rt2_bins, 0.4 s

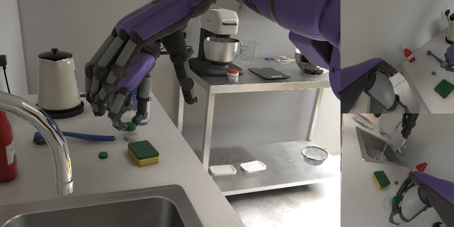R 807 -306 42, 5 1 -100, 77 64 4, 15, tips 29 53 196, 30 111 198, 11 78 113, -18 73 101, -38 72 92. L 822 12 254, 0 0 -100, -100 0 0, 168, tips 26 19 216, 37 -182 218, 7 -183 219, -22 -184 213, -49 -181 180. Camera 964 671 491, -27 -89 -38, -96 27 4

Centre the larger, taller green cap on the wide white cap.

0 124 130 124 128 128 130 255 128 128 128 128 128 128 128 128 128 128 128 128 128 128 128 128 128 128 128 128 128 0 128 128 128 128 128 128 128 128 128 128 128 128 128 128 128
